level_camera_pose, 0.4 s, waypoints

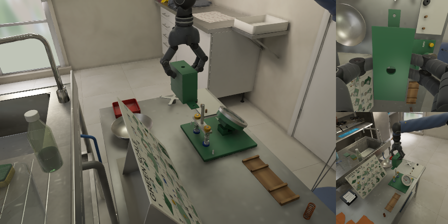R 46 386 837, -1 100 0, 95 1 32, 52, tips 0 -39 167, 15 36 163, -15 36 163. Base. Camera 650, -2 55 83, 100 3 0
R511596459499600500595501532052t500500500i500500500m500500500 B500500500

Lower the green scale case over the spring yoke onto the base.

R526585443500600500594500533037t500515495i500491498m500489496
